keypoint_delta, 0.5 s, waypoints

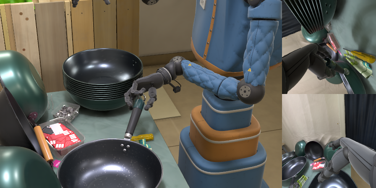R -177 589 1685, 14 64 -75, -94 -15 -30, 96, tips 17 -13 122, 29 106 123, 6 107 125, -18 107 121. L 4 873 1396, -24 35 -90, 96 -6 -28, 41, tips 17 -18 124, 26 -76 125, 6 -75 125, -13 -40 67. Camera 1008, 1 51 86, 100 -1 0

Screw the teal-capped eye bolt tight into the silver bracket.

R500500500 L501502501478553525517442473t500500500i500500500m500500500r500500499
